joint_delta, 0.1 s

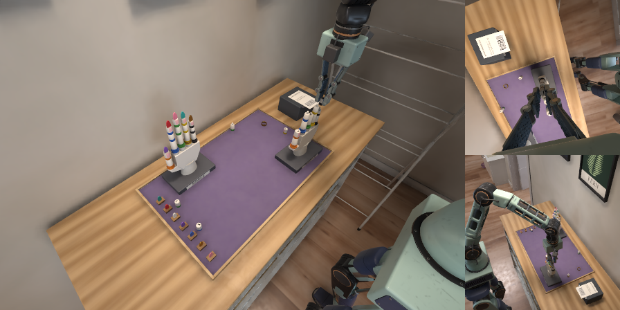R joints -4 24 -39 103 17 59 53, 448 -208 246, 0 0 -100, -100 6 0, 13. Torso joints 441. Base. Camera 219 416 658, 47 -47 -75, -71 -71 0

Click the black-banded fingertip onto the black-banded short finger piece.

R500504502502502495499487
